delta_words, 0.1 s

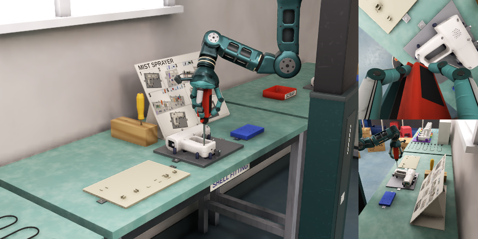R 87 489 1622, 1 100 2, 37 -2 93, 38, tips 0 -23 150, 26 15 151, -25 15 152. Base. Camera 674, 0 30 95, 100 0 0

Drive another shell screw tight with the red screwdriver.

R up 6 tipaway 0 close 15t500525486i463479477m537479476 B500500500
